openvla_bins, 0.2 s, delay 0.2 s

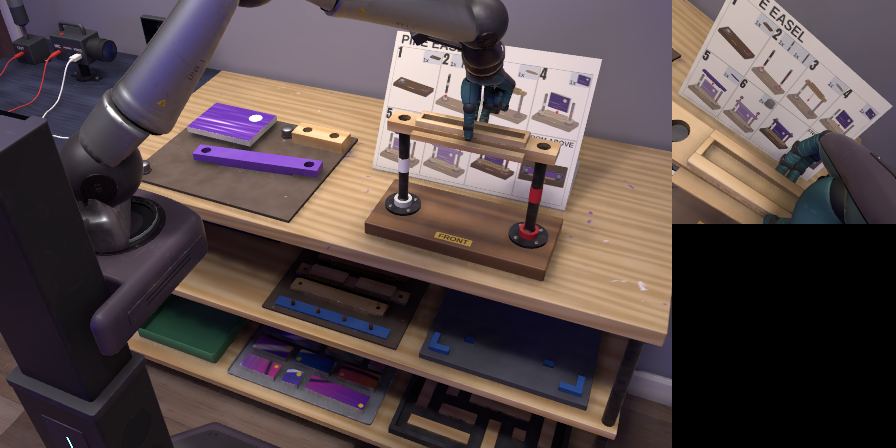R 239 -169 1160, -4 86 51, 44 -44 78, 37, tips 14 20 124, 23 72 125, 6 72 125, -10 43 56, -22 42 51. Base. Camera 847, -4 -78 -63

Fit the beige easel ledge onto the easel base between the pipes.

129 140 138 128 128 128 58 128 128 128 128 128 128 128 128 128 128 128 128 128 128 128 128 128 128
